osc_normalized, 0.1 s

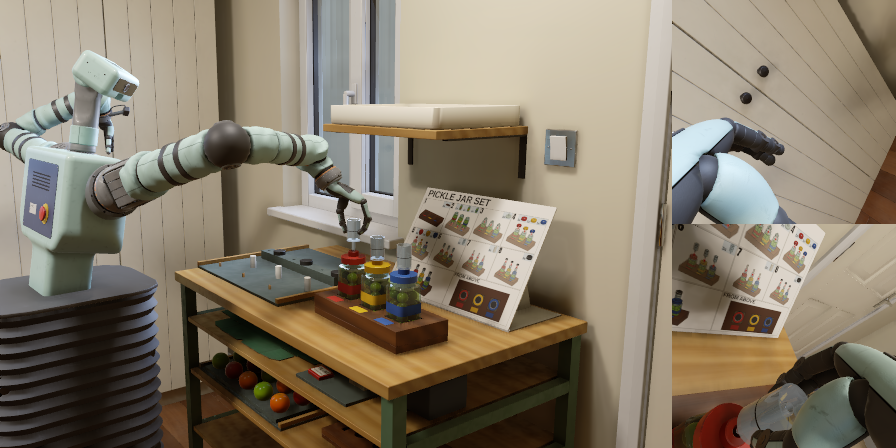R 501 -498 212, 0 -2 -100, 53 -85 1, 25, tips 14 21 104, 20 59 105, 5 58 105. L 305 467 346, 0 -1 -100, -41 -91 1, 81, tips 13 10 103, 18 -89 104, 3 -90 105. Base. Camera -505 -1668 525, 62 76 -19, 77 -63 -1

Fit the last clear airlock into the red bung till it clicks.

[0.000, 0.000, -0.009, 0.000, 0.000, 0.000, 0.77, 0.000, 0.000, 0.000, 0.000, 0.000, 0.000, 0.000, 0.000, 0.000, 0.000, 0.000, 0.000, 0.000, 0.000, 0.000, -1.00, 0.000, 0.000, 0.000, 0.000, 0.000, 0.000, 0.000, 0.000, 0.000, 0.000, 0.000, 0.000]
